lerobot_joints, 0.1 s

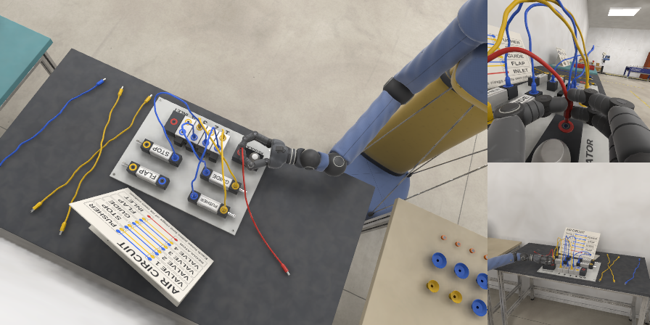R joints -6 2 8 97 57 -7 88, 621 -643 97, 42 -90 -7, -90 -43 6, 1, tips 0 -13 157, 15 6 162, -15 14 160. Torso joints 922. Base. Camera 1055 -474 1251, -32 -10 -94, -56 82 10
{"j1.pos": -6.2, "j2.pos": 2.3, "j3.pos": 7.8, "j4.pos": 96.7, "j5.pos": 57.4, "j6.pos": -7.0, "j7.pos": 87.7, "grip.pos": 1, "thumb_x.pos": 0.0, "thumb_y.pos": -13.3, "thumb_z.pos": 156.8, "index_x.pos": 15.2, "index_y.pos": 6.0, "index_z.pos": 161.9, "middle_x.pos": -15.2, "middle_y.pos": 14.1, "middle_z.pos": 160.1, "t1.pos": 921.5, "forward.pos": 0.0, "left.pos": 0.0, "turn_left.pos": 0.0}

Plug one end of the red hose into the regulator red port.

{"j1.pos": -6.1, "j2.pos": 2.1, "j3.pos": 7.8, "j4.pos": 96.0, "j5.pos": 57.3, "j6.pos": -6.8, "j7.pos": 87.7, "grip.pos": 0, "thumb_x.pos": 0.0, "thumb_y.pos": 1.9, "thumb_z.pos": 147.6, "index_x.pos": 15.2, "index_y.pos": -9.8, "index_z.pos": 151.1, "middle_x.pos": -15.2, "middle_y.pos": -1.0, "middle_z.pos": 151.6, "t1.pos": 921.5, "forward.pos": -0.1, "left.pos": 0.1, "turn_left.pos": 0.0}
